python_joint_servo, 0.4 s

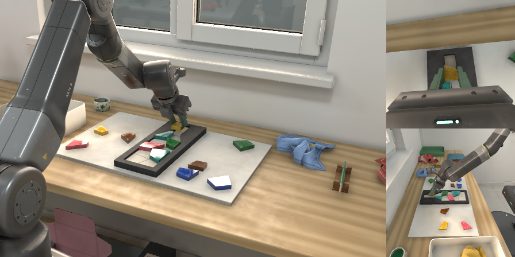R joints -11 54 72 -13 22 19, 772 58 66, 54 2 -84, 4 -100 0, 31. Torso joints 378. Base. Camera -330 -565 605, 81 42 -41, 47 -88 3
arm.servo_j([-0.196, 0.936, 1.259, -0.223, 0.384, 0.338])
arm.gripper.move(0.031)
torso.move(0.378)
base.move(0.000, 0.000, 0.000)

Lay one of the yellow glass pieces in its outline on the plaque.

arm.servo_j([-0.195, 0.947, 1.262, -0.231, 0.370, 0.345])
arm.gripper.move(0.000)
